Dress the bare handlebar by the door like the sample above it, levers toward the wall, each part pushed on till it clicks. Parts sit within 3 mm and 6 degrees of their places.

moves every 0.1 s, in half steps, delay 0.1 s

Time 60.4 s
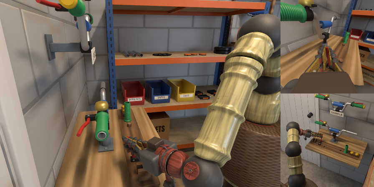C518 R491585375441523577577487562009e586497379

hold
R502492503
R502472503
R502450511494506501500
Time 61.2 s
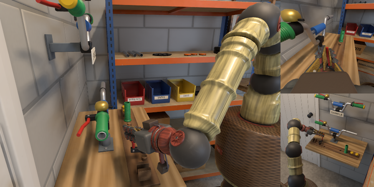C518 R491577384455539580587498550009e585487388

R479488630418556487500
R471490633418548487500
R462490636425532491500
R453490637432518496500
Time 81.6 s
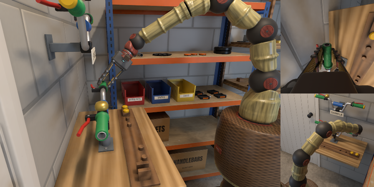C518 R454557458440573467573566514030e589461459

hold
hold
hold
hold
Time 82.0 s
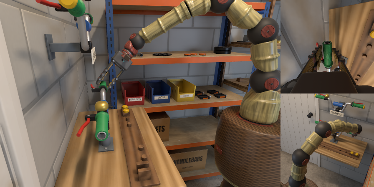C518 R454557456441573466573566514048e588461459

hold
hold
hold
hold
hold
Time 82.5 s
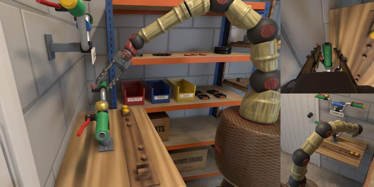C518 R454557457441573465573566514048e588461459

R503496501
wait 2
R520474511500500500495
R542456524501500497500
R569456543508496486500
R587486553519488468500
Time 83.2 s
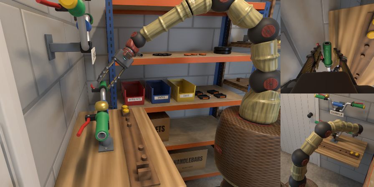C518 R457553459441573466574566514048e592459460

R580534553529484451500
R566578545536484439500
R549612532541488436500
R537620524545490441500
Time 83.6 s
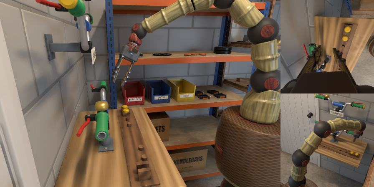C518 R474560470472594478588534533043e586460460

R531610517536492455500
R523590512525496471500
R516562507514498487500
R509538504
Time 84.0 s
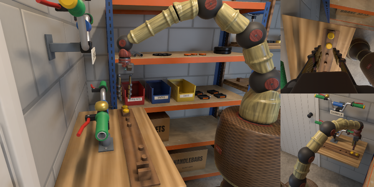C518 R478579473499600497592502540043e576468458

R503514501
R502504499500500500500
hold
hold
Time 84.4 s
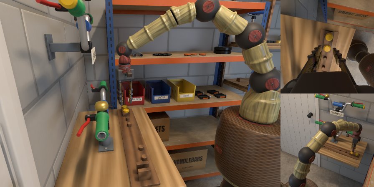C518 R479585473500600500591500541043e573470458

hold
R502514499
R502532499
R502546499
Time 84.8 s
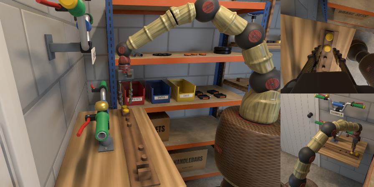C518 R479586473500600500591500541043e573470458

R500542500500498500500
R503532501
R503520501
R503508501
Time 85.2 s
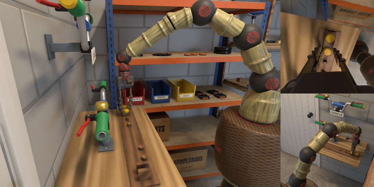C518 R479595473501600500591499541043e570474458

hold
hold
R502500499500500500490
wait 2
R503500501
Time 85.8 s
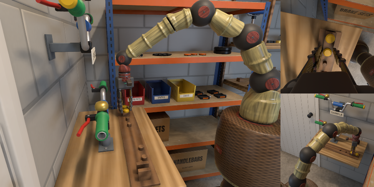C518 R479596473501600500591500541043e569475459

hold
R503500501500500500490
hold
hold
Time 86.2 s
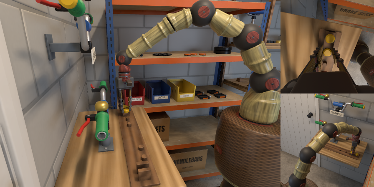C518 R479596473501600500591500541033e569475459

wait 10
R502496499
R502488499
R503482498509500504500
R503480498522500510500
R507484496531500514500
R506490494535500516500
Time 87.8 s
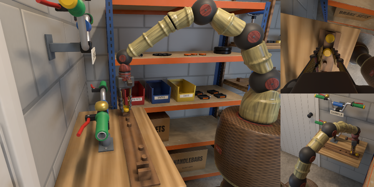C518 R479594473498600506591499541033e572472456

R504496495535500516500
R504498495537500515500
R503496498537500515500
R505496497538500517500
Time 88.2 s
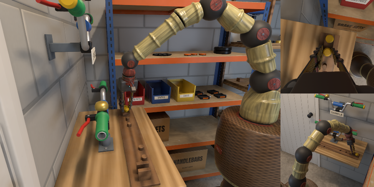C518 R479593472487595530591499541033e576469448

R505496497536500518500
R505498497535500516500
R503498498537500515500
R503500498537500515500
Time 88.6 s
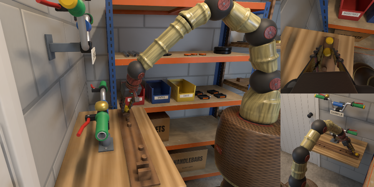C518 R480593471477582552591500541033e579470441

R503500498537500515500
R503500498535500516500
R503500498535500516500
R504500500535500516500
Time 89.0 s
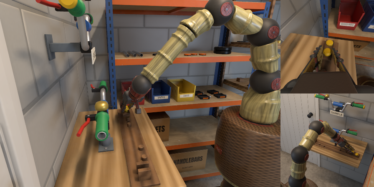C518 R480594470469563571591499541033e577476434

R503498501529500513500
R503492501516500507500
R501482502
R502472503
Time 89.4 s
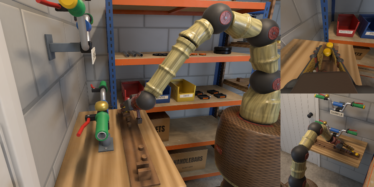C518 R480593470464546581591499541033e575482429

R504474502500500500500
R504484502
hold
hold
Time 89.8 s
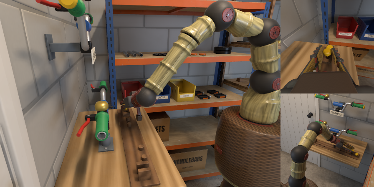C518 R481589470464546581591499541033e576481430

hold
hold
R502498503
hold
R502498503
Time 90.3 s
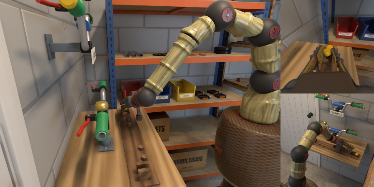C518 R480590470464546581591499541033e576481430

R502496503
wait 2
R493482509490504494490
R484464516476510486500
R466440522455510482500
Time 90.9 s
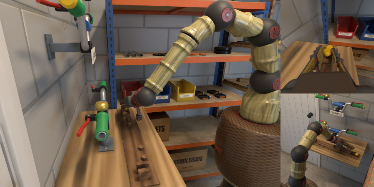C518 R479588471466550580592499540033e577478432

R458432520439506483500
R454426516428500489500
R459432513428494496500
R463440512430492504500
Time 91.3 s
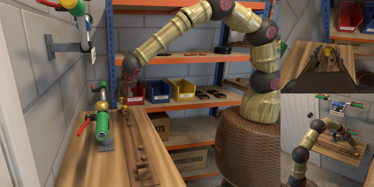C518 R472577474476577559593502536032e579469441

R469446511432490510500
R474450511434490513500
R476454510438490518500
R476456507440490521500
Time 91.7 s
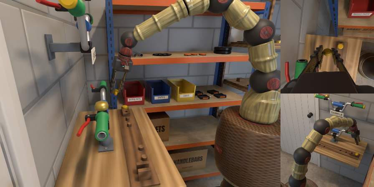C518 R466567476470594516591523536031e584462453

R479460503440488524500
R475458501440488528500
R472458500440488533500
R468464498446488534500
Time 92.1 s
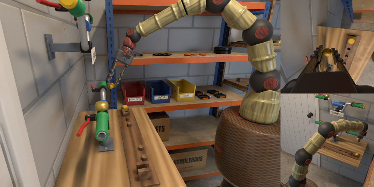C518 R460559477455586476582550527031e586462464

R467474496455490531500
R471492494473494521500
R477508493
R489512493
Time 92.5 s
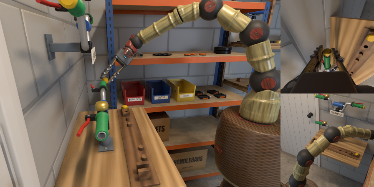C518 R453554477443564449569572514031e582469473

hold
hold
hold
hold
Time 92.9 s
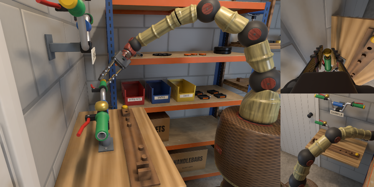C518 R452556476442564449568572513031e581469474

hold
hold
R500496493
R502496492
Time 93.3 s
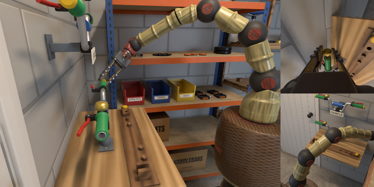C518 R452556476442564449568572513031e581470474

hold
hold
hold
hold
R503496494500502500500
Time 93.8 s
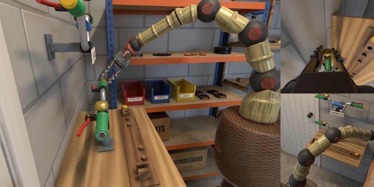C518 R451556475442564449568572513031e581469473

R505496488
R505496485
R505496485
R505496485
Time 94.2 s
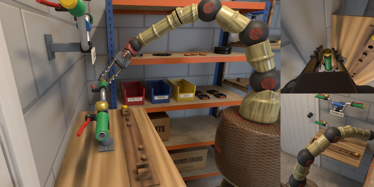C518 R452556474442564450569572513031e582469472

R505496485
R505496485
R504496486
hold
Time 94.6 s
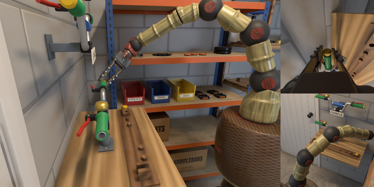C518 R452556471442564450569572513031e583468471

hold
R502498499
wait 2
R504498491
R505498481
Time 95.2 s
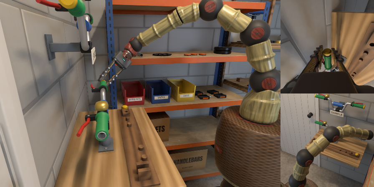C518 R452556471442564450569572513031e583468471

R507498473500498500500
R508498470497496499500
R508498465
R508498463495494499500
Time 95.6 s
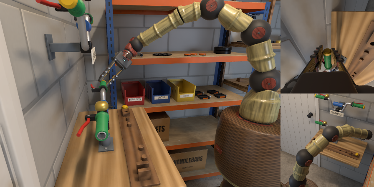C518 R453556469442564450568572513032e584467469

R508500463
R508500463
hold
hold
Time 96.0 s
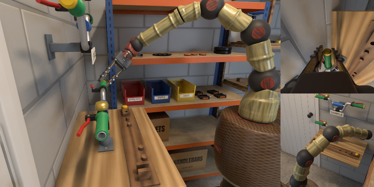C518 R453556469441564451568572512031e585466469

R504500479497496499513
R503498494499498498500
R501498495
R500500493497496499500
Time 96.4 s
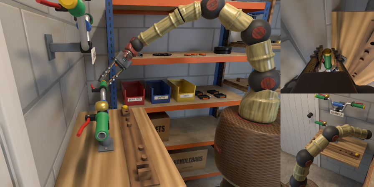C518 R453556469441565452569572512031e585466468

hold
hold
R501496506
hold
